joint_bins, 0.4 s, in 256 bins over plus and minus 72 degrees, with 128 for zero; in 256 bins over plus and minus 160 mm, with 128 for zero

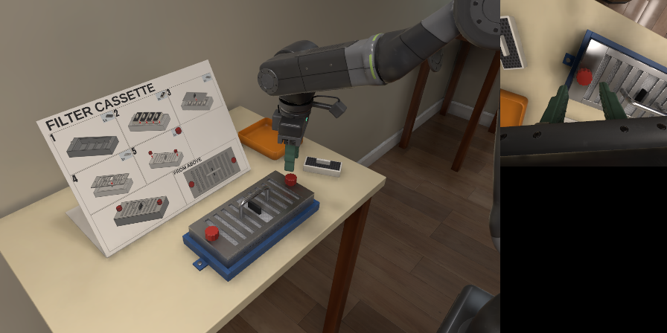R joints -3 33 79 0 68 157, 572 -34 973, -1 0 -100, -44 90 0, 42. Torso joints 414. Base. Camera 155 560 1496, 54 -59 -60, -74 -67 0

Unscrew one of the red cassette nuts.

127 129 128 128 126 132 97 128 128 128 128
